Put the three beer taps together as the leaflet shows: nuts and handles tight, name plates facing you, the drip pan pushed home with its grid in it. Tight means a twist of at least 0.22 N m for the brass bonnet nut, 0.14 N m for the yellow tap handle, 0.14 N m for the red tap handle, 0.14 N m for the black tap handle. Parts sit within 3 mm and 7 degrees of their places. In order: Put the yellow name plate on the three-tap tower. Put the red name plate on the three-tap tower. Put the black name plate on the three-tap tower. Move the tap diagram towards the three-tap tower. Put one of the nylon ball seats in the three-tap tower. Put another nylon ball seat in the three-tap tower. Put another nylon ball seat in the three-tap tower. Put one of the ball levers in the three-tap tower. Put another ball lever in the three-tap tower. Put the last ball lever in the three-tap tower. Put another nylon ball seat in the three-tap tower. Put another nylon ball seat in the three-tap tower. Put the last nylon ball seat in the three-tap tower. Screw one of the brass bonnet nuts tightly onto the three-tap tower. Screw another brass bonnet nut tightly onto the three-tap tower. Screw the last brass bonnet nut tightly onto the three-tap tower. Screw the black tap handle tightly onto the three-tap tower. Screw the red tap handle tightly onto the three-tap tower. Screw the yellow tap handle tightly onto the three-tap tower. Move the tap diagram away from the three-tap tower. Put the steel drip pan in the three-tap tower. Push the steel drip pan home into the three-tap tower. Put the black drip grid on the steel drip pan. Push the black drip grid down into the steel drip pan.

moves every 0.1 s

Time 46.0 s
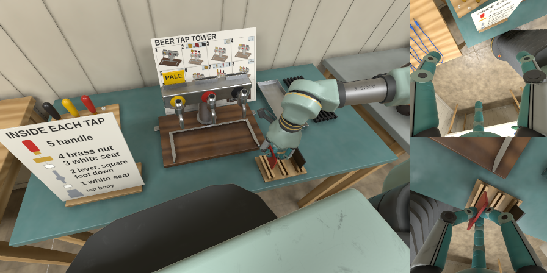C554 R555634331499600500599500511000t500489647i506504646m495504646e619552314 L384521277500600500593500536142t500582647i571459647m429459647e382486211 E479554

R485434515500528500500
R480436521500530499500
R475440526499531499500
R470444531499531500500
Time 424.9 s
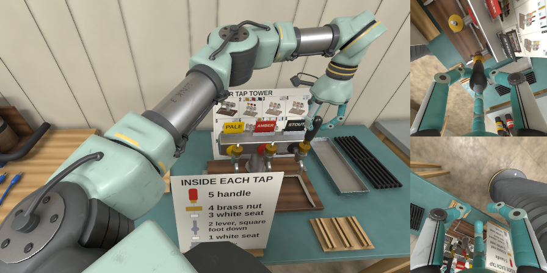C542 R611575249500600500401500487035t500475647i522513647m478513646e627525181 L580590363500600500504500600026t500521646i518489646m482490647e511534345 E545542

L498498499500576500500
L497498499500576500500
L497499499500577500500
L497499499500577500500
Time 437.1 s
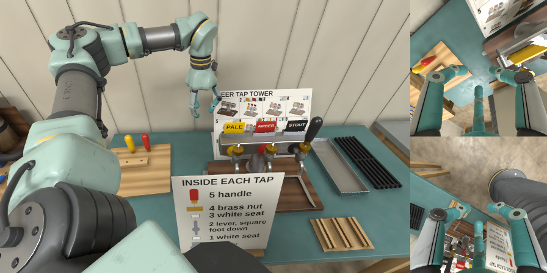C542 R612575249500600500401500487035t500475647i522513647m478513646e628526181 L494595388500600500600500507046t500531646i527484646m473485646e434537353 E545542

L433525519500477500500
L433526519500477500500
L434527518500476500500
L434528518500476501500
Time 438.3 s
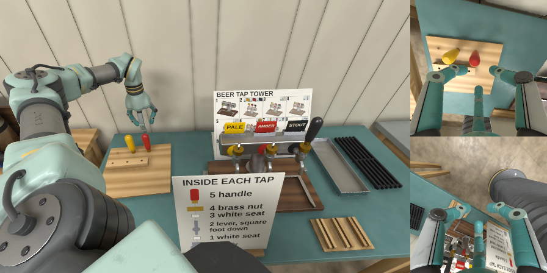C542 R612575249500600500401500487035t500475647i522513647m478513646e629526181 L436626406500600499572501570046t500531646i527484646m473485646e409554341 E545542

L486528503501497500500
L495516500
hold
hold
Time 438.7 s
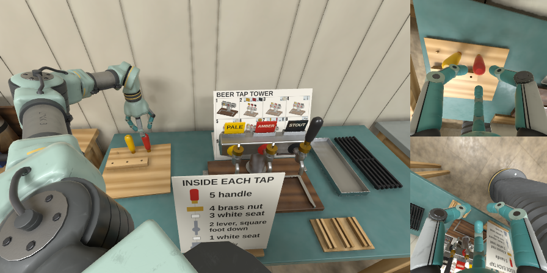C542 R612575249500600500401500487035t500475647i522513647m478513646e628526181 L433632406500600500571500571046t500531646i527484646m473485646e410555342 E545542

hold
hold
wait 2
L501498499
L502498498
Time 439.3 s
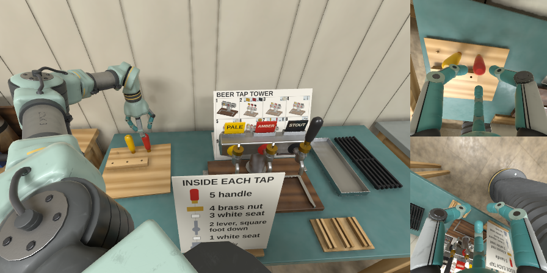C542 R612575249500600500401500487035t500475647i522513647m478513646e628526181 L433632406500600500571500571046t500531646i527484646m473485646e410555342 E545542

hold
hold
hold
hold
L500507499
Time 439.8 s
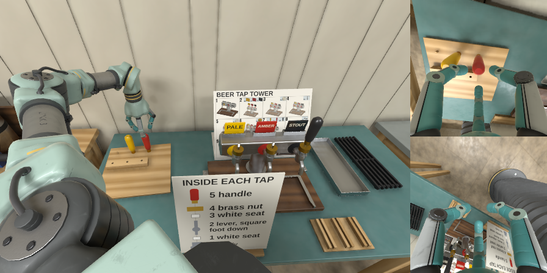C542 R612575249500600500401500487035t500475647i522513647m478513646e628526181 L434632406500600500571500571046t500531646i527484646m473485646e410555342 E545542

L500516499
L499523499
L500525499t500496500i497502500m503502500
L500523498i496502500m504502500
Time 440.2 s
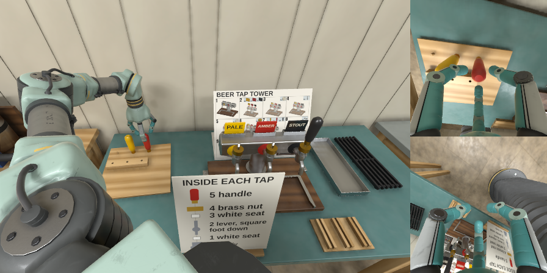C542 R612575249500600500401500487035t500475647i522513647m478513646e628526181 L434639406500600500571500571045t500530646i527485646m474485646e412556343 E545542

L500520498t500496500i496502500
L500513498t500496500i496502500m504502500
Lt500496500i496502500m504502500
Lt500496500i496502500m504502500
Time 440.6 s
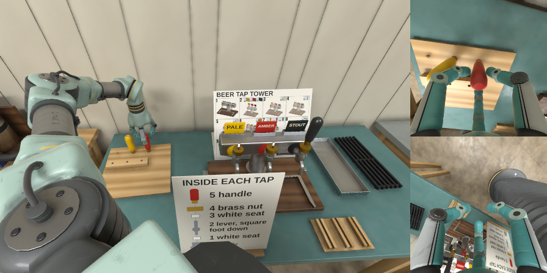C542 R612575249500600500401500487035t500475647i522513647m478513646e628526181 L434644406500600500571500571033t500524646i521487646m479488646e413557344 E545542

Lt500496500i496502500m504502500
Lt500496500i496502500m504502500
Lt500501500i496503500m501501500
Lt500498499i498502499m503502499
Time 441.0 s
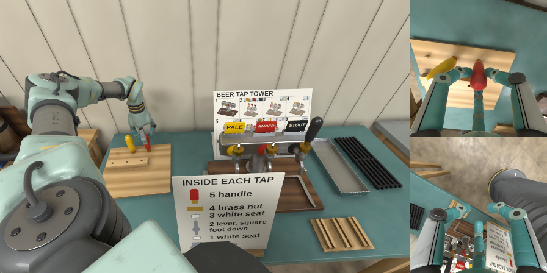C542 R612575249500600500401500487035t500475647i522513647m478513646e628526181 L434644406500600500571500571028t500523647i519489647m481489647e413557344 E545542

Lt500495498i494504497m507504497
Lt500492497i492504496m509505496
Lt500494498i494503497m507504497
L500491498i494503497
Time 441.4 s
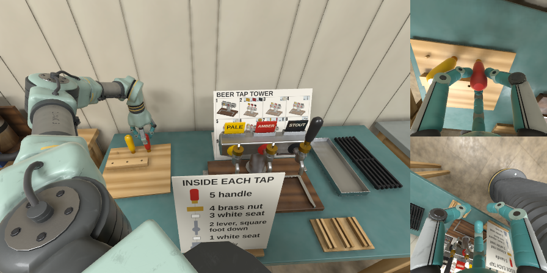C542 R612575249500600500401500487035t500475647i522513647m478513646e628526181 L434645406500600500571500571026t500521646i518489646m481489647e413557344 E545542

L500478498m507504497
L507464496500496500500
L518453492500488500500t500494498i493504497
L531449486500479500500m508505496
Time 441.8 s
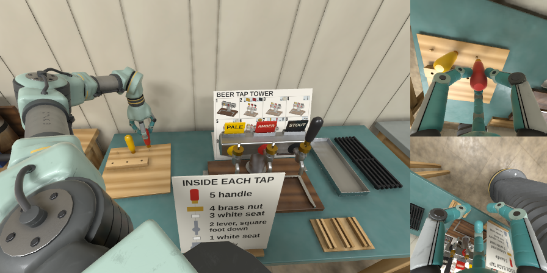C542 R612575249500600500401500487035t500475647i522513647m478513646e629526181 L437634405500600500566500575026t500521646i518489646m482489647e411556342 E545542

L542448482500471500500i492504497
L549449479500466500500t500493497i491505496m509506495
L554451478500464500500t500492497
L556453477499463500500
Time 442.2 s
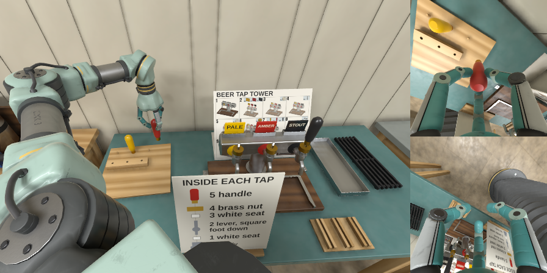C542 R612575249500600500401500487035t500475647i522513647m478513646e628526181 L452619399500600501536499593025t500520646i518490646m482490646e410553342 E545542

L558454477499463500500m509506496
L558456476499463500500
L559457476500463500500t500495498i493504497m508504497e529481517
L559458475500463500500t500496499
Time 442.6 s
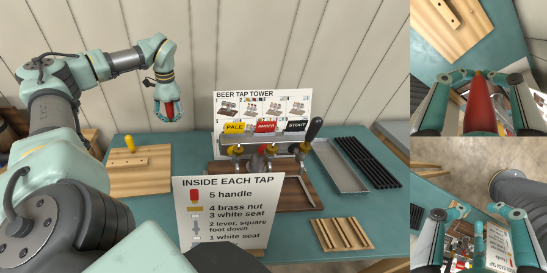C542 R612575249500600500401500487035t500475647i522513647m478513646e628525181 L470606393500600500496500600014t500516644i514492644m488494643e415549346 E545542

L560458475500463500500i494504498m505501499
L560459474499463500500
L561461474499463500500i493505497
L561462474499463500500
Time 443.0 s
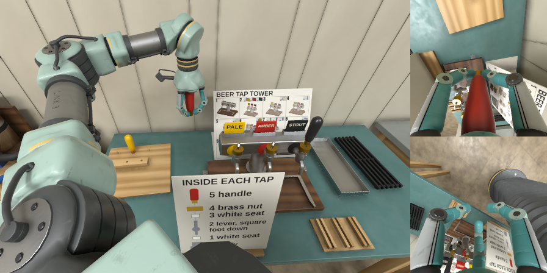C542 R612575249500600500401500487035t500475647i522513647m478513646e628525181 L489593385500600500457500590014t500515645i514493645m487493645e426543351 E545542

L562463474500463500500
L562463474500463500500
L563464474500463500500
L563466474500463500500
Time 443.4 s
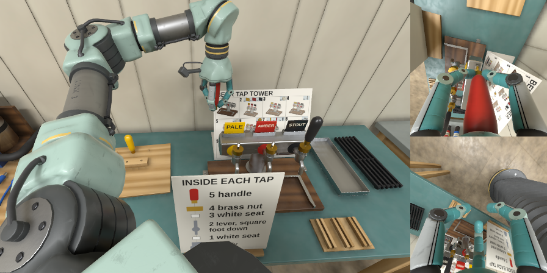C542 R612575249500600500401500487035t500475647i522513647m478513646e628525181 L509582378500600500425500566014t500515645i514493645m487493645e441536355 E545542

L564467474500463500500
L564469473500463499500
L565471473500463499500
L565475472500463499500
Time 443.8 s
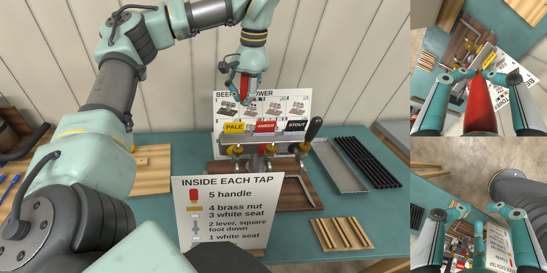C542 R612575249500600500401500487035t500475647i522513647m478513646e628525181 L530573370500600500405500531014t500515645i514493645m487493645e460531357 E545542

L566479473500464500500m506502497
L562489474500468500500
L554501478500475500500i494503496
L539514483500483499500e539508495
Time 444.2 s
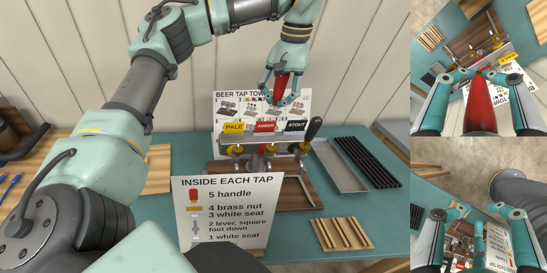C542 R612575249500600500401500487035t500475647i522513647m478513646e627525181 L549570363499600500400499498014t500515645i514493645m487493644e479528355 E545542

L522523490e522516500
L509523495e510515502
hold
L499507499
